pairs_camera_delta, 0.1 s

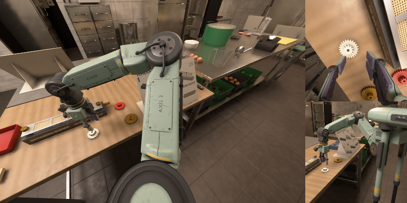R -315 113 531, 0 70 71, -8 -71 70, 50. Base. Camera 529, 0 -70 -71

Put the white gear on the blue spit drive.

position x=-5 y=+11 z=-7 rotation rx=+0.0 ry=+1.1 rz=+1.1
